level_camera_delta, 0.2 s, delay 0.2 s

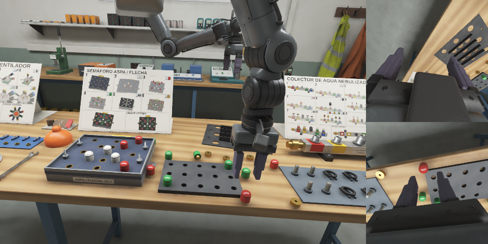R 174 302 417, 0 100 1, -100 0 4, 41. L 255 128 1056, 0 100 0, 31 0 -95, 94. Base. Camera 399, 2 38 93, 100 -4 0

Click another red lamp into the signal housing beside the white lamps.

R511524498500500500500 L500500500 B500500500
